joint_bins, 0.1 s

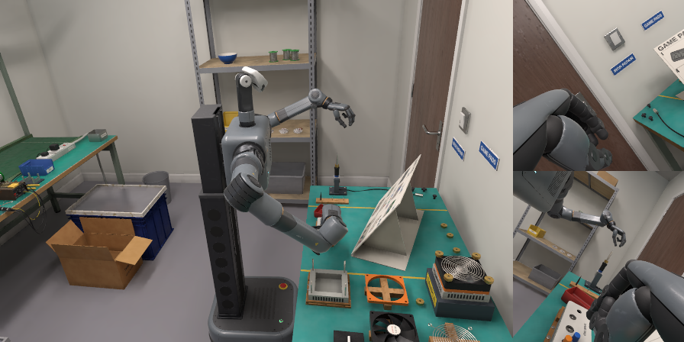R joints 18 104 -61 119 -3 55 57, 353 -212 98, -7 56 -83, 14 83 55, 0, tips 25 43 81, 24 47 124, 6 44 75, -13 40 67. L joints -17 66 37 103 -78 58 152, 499 420 269, 37 -22 -90, -86 28 -43, 13, tips 17 -32 124, 25 -62 125, 6 -62 125, -13 -40 67. Torso joints 607. Base. Camera 279 -1417 910, -13 89 -44, 99 11 -8

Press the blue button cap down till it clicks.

128 128 128 128 127 128 129 0 127 128 128 128 128 128 128 128 128 128 128 128 128 128 128 128 128 128 128 34 128 128 128 128 128 128 128 128 128 128 128 128 128 128 128 128
